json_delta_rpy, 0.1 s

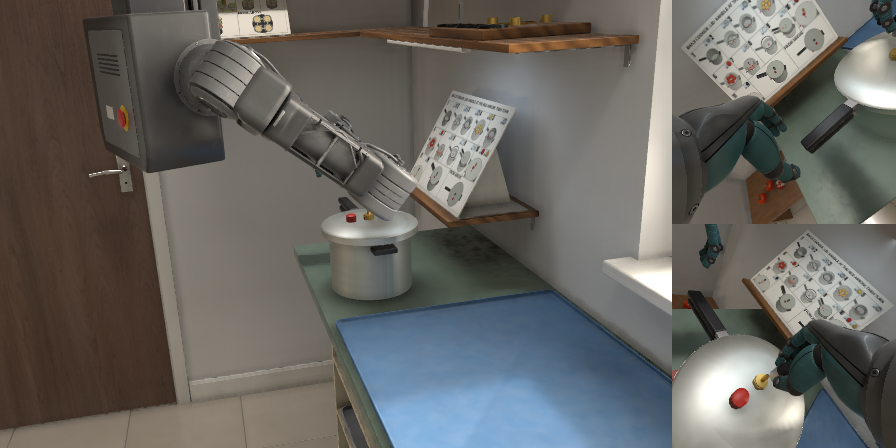R 504 42 246, 14 -1 -99, 97 18 14, 16, tips 15 29 124, 24 59 125, 7 61 125, -10 43 56. L 565 323 245, 1 0 -100, -87 49 -1, 60, tips 15 -9 124, 21 -84 125, 4 -84 125, -12 -85 122. Base. Camera -391 -1280 687, 49 82 -31, 85 -53 -6

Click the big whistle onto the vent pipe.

{"right": {"position": {"x": -0.7, "y": 1.7, "z": -3.3}, "grip": 0.01}}
